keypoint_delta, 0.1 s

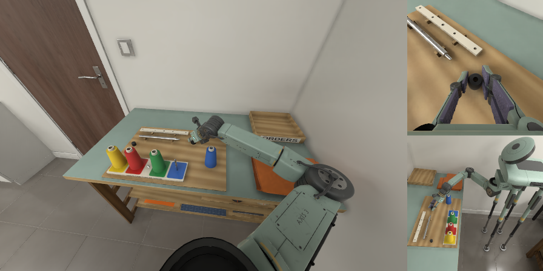R -58 494 565, -39 73 56, 82 0 58, 28. Base. Camera 1313, 0 64 77, 100 0 0

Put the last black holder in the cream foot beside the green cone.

R498482488500500497490500495 B500500500
